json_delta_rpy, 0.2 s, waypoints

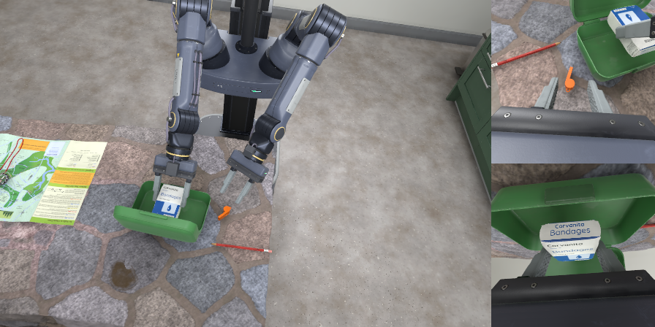R 723 -149 73, 67 -7 -74, 10 99 0, 70. L 673 21 63, 64 -38 -67, -51 -86 0, 46. Camera 1293 26 1010, -62 2 -79, -9 99 10

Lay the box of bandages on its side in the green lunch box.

{"right": {"position": {"x": 0.7, "y": -0.5, "z": -29.2}, "rotation": {"roll": 0.2, "pitch": -0.1, "yaw": -0.2}, "grip": 0.58}, "left": {"position": {"x": 12.0, "y": -6.3, "z": -23.6}, "rotation": {"roll": -0.3, "pitch": -0.3, "yaw": -0.3}}}
